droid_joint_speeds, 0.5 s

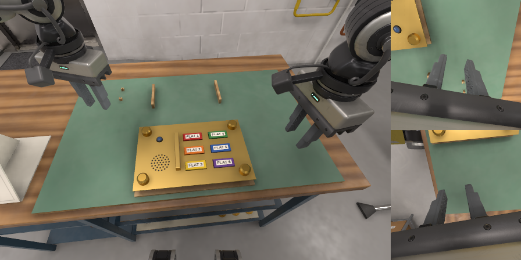R joints 90 61 -86 131 -87 93 146, 329 -207 148, 0 0 -100, 97 24 0, 32. L joints 114 51 -117 109 -78 78 -141, 421 228 149, 0 0 -100, 24 97 0, 31. Torso joints 426. Base. Head 0 53. Camera 114 0 450, 60 0 -80, 0 -100 0

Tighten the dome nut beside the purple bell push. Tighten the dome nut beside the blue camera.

done
